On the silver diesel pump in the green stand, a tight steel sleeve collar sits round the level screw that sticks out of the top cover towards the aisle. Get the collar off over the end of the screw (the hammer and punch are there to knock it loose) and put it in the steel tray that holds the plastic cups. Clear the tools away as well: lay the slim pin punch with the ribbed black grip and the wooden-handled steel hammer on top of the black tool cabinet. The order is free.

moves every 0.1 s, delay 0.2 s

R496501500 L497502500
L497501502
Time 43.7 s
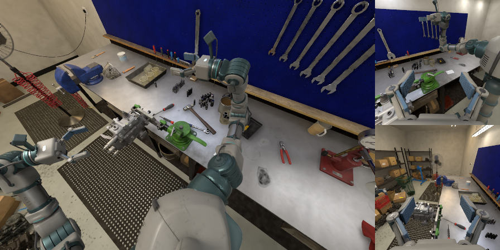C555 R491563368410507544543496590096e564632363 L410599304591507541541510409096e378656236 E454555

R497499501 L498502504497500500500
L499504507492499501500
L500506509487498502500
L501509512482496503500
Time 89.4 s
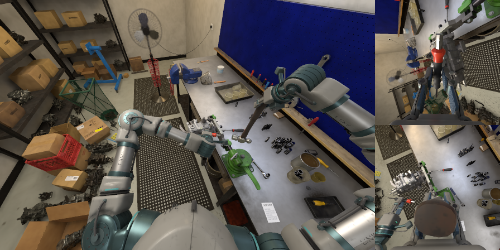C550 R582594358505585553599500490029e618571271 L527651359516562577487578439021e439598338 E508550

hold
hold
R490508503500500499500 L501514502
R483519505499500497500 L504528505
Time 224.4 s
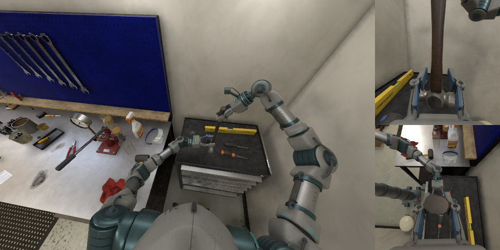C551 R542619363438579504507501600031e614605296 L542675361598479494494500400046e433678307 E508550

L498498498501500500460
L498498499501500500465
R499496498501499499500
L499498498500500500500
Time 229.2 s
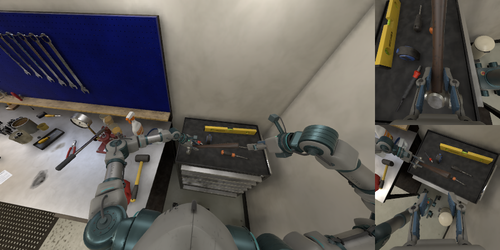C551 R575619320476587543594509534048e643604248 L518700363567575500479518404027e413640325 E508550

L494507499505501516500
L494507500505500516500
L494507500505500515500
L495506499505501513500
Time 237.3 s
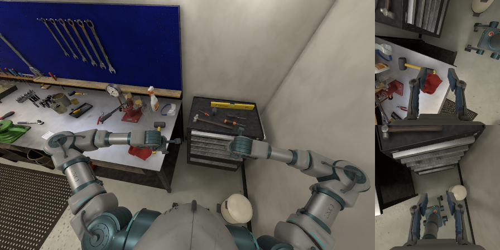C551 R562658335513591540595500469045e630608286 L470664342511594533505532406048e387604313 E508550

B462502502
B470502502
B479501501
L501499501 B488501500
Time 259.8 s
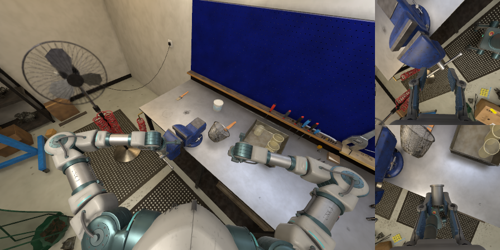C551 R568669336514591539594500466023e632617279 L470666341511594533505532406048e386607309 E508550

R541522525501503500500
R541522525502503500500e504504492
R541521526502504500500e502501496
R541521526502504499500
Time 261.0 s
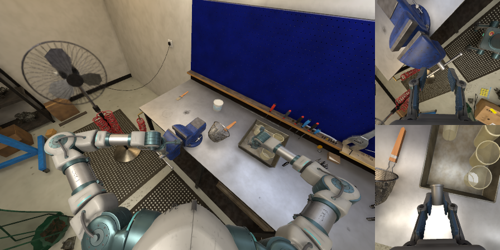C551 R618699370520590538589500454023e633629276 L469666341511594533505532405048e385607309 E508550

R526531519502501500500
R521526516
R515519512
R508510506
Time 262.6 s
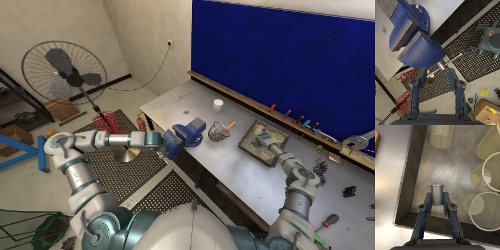C551 R635721384521590538588500453023e621641288 L469666341511594533505532405048e385607309 E508550

R499520504
R499513501
R499509499
R499505499
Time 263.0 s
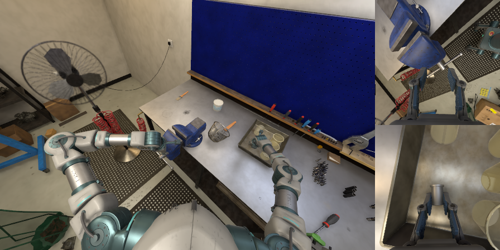C551 R635731386521590538588500452023e612648293 L469666341511594533505532405048e385607308 E508550

hold
hold
hold
hold
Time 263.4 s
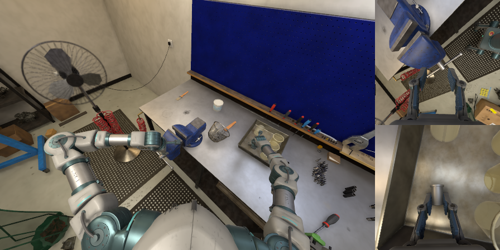C551 R635733386521590538588500453023e610650294 L469666341511594533505532405048e385607308 E508550

hold
R499500497
R499499496
hold
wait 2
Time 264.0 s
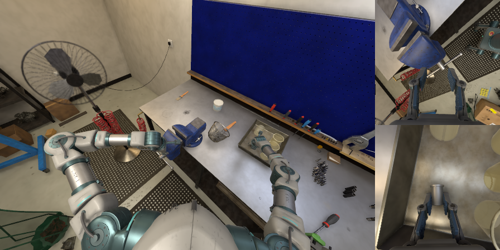C551 R635733386521590539588500452023e611650293 L469666341511594533505532405048e385607308 E508550

R499501499
R499502499500500500517
hold
hold
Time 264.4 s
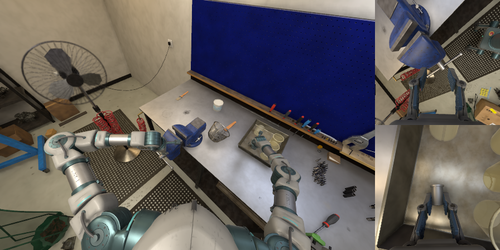C551 R635733386521590538588500452023e611650293 L469666341511594533505532405048e385607309 E508550

hold
R500499498
R499492497
R497483496
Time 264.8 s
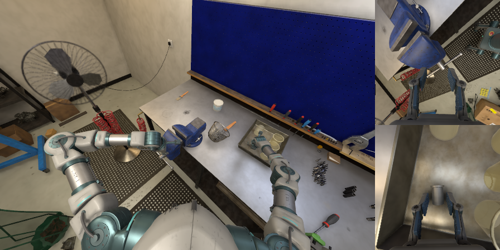C551 R635733386521590538588500452040e611650293 L469666341511594533505532405048e385607309 E508550

R496473495e520475492
R495467493
R493464489
R491463484499499501503
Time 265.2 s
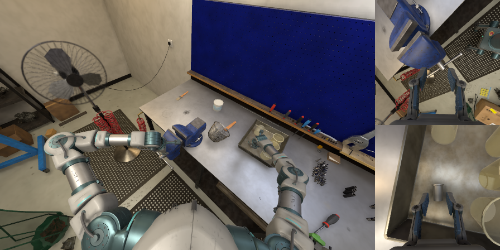C551 R634726385521590539588500453040e617644290 L469666341511594533505532405048e385607308 E508550

R488465477499498501500
R484468471498498501506
R481471465498497501500
R480473462498497501503
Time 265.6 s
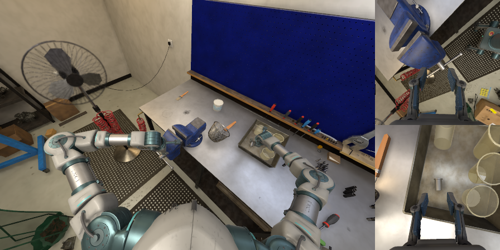C551 R631710379520590539589500454043e628634282 L469665341511594533505532405048e385607308 E508550

R480474461498497501500
R479475461497497502503
R479474461497497502500
R479475460497497501503e511485474
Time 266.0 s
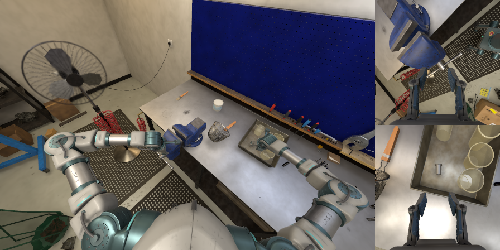C551 R623698364518590538590500457050e637627269 L469665341511594533505532405048e385607309 E508550

R479474460498497501500e509485475
R479475461497497501500
R482480468
R487486476498498501500
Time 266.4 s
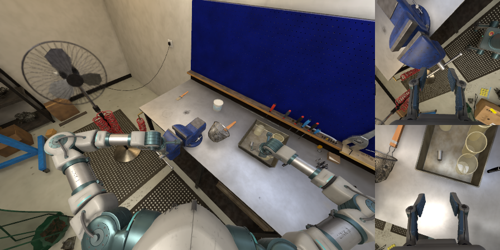C551 R616688349516592537592500461056e642622256 L469666341511594533505532405048e385607309 E508550

R493492487
hold
R499501499499500500500
hold
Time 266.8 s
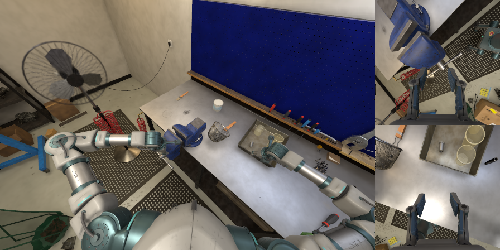C551 R609679337514592536593500464056e644621250 L470666341511594533505532405048e385607309 E508550

hold
hold
hold
hold
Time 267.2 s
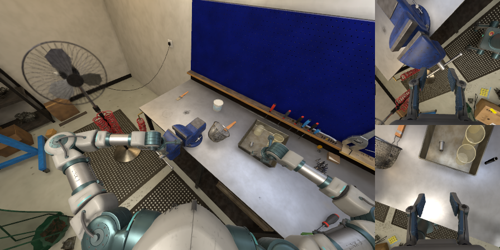C551 R609679337513593535593500464056e644621249 L469666341511594533505532405048e385607309 E508550

hold
hold
hold
hold
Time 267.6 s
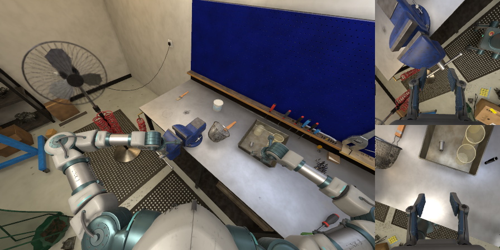C551 R609679337513593535593500464056e644621250 L470666341511594533505532405048e385607309 E508550

hold
hold
hold
hold
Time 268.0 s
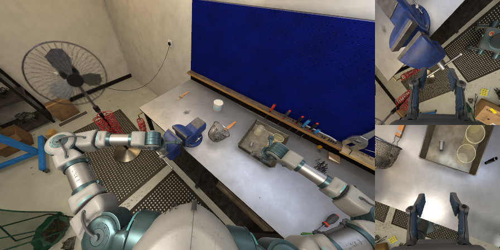C551 R609679337513593535593500464056e644621250 L469666341511594533505532405048e385607309 E508550

done
